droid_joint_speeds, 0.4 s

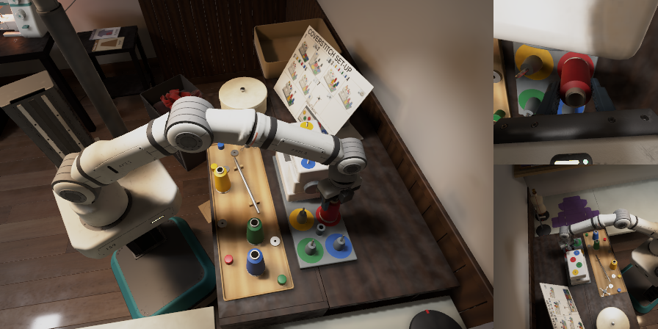R joints -53 55 59 0 67 -115, 482 564 973, 0 0 -100, 21 98 0, 45. Torso joints 537. Base. Camera 721 135 1762, -52 31 -80, 57 82 -5

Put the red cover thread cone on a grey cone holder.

[0.00, 0.01, 0.01, 0.00, -0.02, 0.00, 0.65, 0.000, 0.000, 0.000, 0.000]
